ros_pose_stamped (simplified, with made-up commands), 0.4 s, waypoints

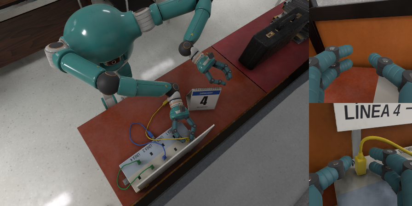R 725 72 68, 94 -29 -16, -28 -96 6, 23, tips 0 -21 146, 12 20 147, -12 20 147. L 613 357 163, 95 28 -14, 26 -95 -15, 22, tips 0 20 145, 12 -19 146, -12 -19 147. Base. Camera 839 -189 844, -38 27 -89, 54 84 2
right_pose: {position: {x: 0.7252, y: 0.0721, z: 0.0684}, orientation: {x: 0.756, y: -0.089, z: 0.638, w: 0.118}}
right_gripper: {position: 0.0234}
right_thumb: {thumb_x: 0.0000, thumb_y: -0.0206, thumb_z: 0.1456}
right_index: {index_x: 0.0115, index_y: 0.0201, index_z: 0.1469}
right_middle: {middle_x: -0.0115, middle_y: 0.0196, middle_z: 0.1468}
left_pose: {position: {x: 0.6133, y: 0.3568, z: 0.1625}, orientation: {x: -0.753, y: -0.049, z: -0.640, w: 0.142}}
left_gripper: {position: 0.0217}
left_thumb: {thumb_x: 0.0000, thumb_y: 0.0199, thumb_z: 0.1452}
left_index: {index_x: 0.0115, index_y: -0.0187, index_z: 0.1464}
left_middle: {middle_x: -0.0115, middle_y: -0.0190, middle_z: 0.1467}
base: {forward: 0.0000, left: 0.0000, turn_left: 0.000}

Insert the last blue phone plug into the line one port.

right_pose: {position: {x: 0.7046, y: 0.0759, z: 0.0786}, orientation: {x: 0.756, y: -0.092, z: 0.639, w: 0.113}}
right_gripper: {position: 0.0231}
right_thumb: {thumb_x: 0.0000, thumb_y: -0.0205, thumb_z: 0.1451}
right_index: {index_x: 0.0115, index_y: 0.0193, index_z: 0.1470}
right_middle: {middle_x: -0.0115, middle_y: 0.0197, middle_z: 0.1464}
left_pose: {position: {x: 0.6134, y: 0.3568, z: 0.1624}, orientation: {x: -0.753, y: -0.049, z: -0.640, w: 0.142}}
left_thumb: {thumb_x: 0.0000, thumb_y: 0.0206, thumb_z: 0.1453}
left_index: {index_x: 0.0115, index_y: -0.0192, index_z: 0.1465}
left_middle: {middle_x: -0.0115, middle_y: -0.0197, middle_z: 0.1468}
base: {forward: -0.0001, left: 0.0000, turn_left: 0.000}
